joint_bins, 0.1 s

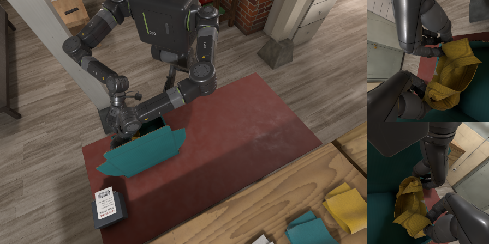R joints 78 18 -88 93 40 -75 78, 537 13 154, 4 5 -100, 100 6 5, 1, tips 9 40 124, 17 55 125, 4 57 127, -12 44 119, -27 50 109. L joints 90 21 -100 64 92 -52 -39, 628 96 157, 26 31 -91, -27 93 24, 1, tips 17 -44 124, 21 -60 125, 4 -59 126, -12 -53 121, -28 -55 110. Torso joints 339. Base. Camera 773 465 932, -42 -23 -88, -40 92 -5

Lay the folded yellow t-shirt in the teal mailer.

126 126 125 130 125 127 133 0 128 128 128 128 128 128 128 128 128 128 128 128 128 128 128 127 134 125 136 125 132 132 0 128 128 128 128 128 128 128 128 128 128 128 128 128 128 128 129 128 128 128
